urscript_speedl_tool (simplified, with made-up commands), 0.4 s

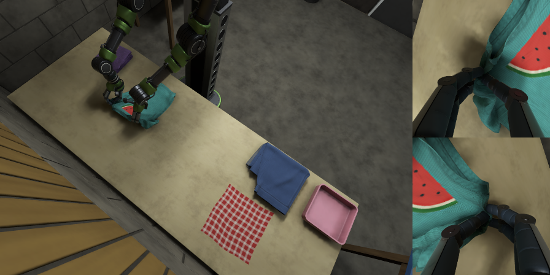R -454 1060 600, -32 86 -41, -85 -45 -27, 0, tips 0 5 142, 12 16 146, -12 14 143. L -312 1060 490, -32 85 -41, 6 45 89, 0, tips 0 7 146, 12 -4 146, -12 -4 148. Base. Camera 1113, 8 93 35, 100 -8 0

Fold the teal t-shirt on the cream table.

right: speedl(in_tool([-0.010, 0.013, 0.056, -0.01, 0.02, 0.01]), a=5)
right: rq_move(254)
right: set_thumb([0.000, 0.000, 0.000])
right: set_index([0.000, 0.000, 0.000])
right: set_middle([0.000, 0.000, 0.000])
left: speedl(in_tool([0.016, 0.003, 0.056, 0.01, 0.01, -0.01]), a=5)
left: rq_move(255)
left: set_thumb([0.000, 0.000, 0.000])
left: set_index([0.000, 0.000, 0.000])
left: set_middle([0.000, 0.000, 0.000])
set_base([0.000, 0.000, 0.000])
